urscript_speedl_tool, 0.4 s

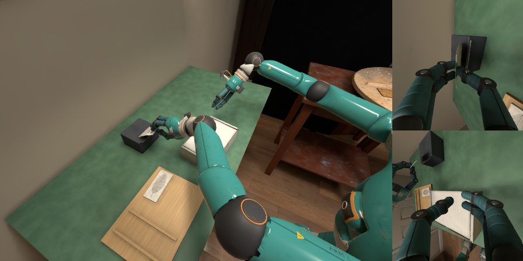R 99 496 630, -62 73 -30, 39 61 68, 14, tips 0 -16 145, 12 15 147, -12 15 147. L -142 502 476, -75 50 43, 44 86 -25, 0, tips 0 4 145, 12 -9 146, -12 -8 147. Base. Camera 641, 2 73 69, 100 -2 0

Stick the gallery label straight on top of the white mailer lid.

speedl(in_tool([0.000, 0.000, 0.000, 0.00, 0.00, 0.00]), a=5) # right
rq_move(228) # right
set_thumb([0.000, 0.000, 0.000]) # right
set_index([0.000, 0.000, 0.000]) # right
set_middle([0.000, 0.000, 0.000]) # right
speedl(in_tool([0.086, 0.017, -0.189, -0.04, 0.04, 0.04]), a=5) # left
rq_move(255) # left
set_thumb([0.000, 0.000, 0.000]) # left
set_index([0.000, 0.000, 0.000]) # left
set_middle([0.000, 0.000, 0.000]) # left
set_base([0.000, 0.000, 0.000])
